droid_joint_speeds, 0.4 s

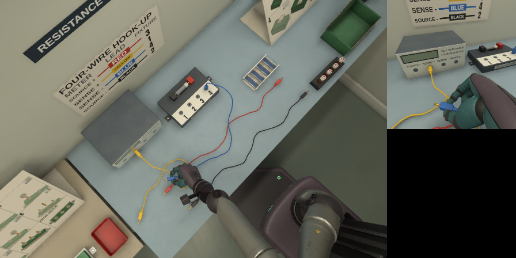R joints -86 47 -58 122 164 12 -63, 496 262 75, 34 51 -79, 83 -56 -1, 1, tips 15 35 124, 16 59 126, 7 45 62, -10 42 56, -22 42 51. Torso joints 677. Base. Camera 406 242 1160, 15 -16 -98, -72 -69 0

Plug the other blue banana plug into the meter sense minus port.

[0.23, 0.26, 0.13, -0.66, 0.00, -1.07, 0.72, 1.00, 0.000, 0.000, 0.000, 0.000, 0.000, 0.000, 0.000, 0.000, 0.000, 0.000, 0.000, 0.000, 0.000, 0.000, 0.000, 0.000, 0.000, 0.000, 0.000]
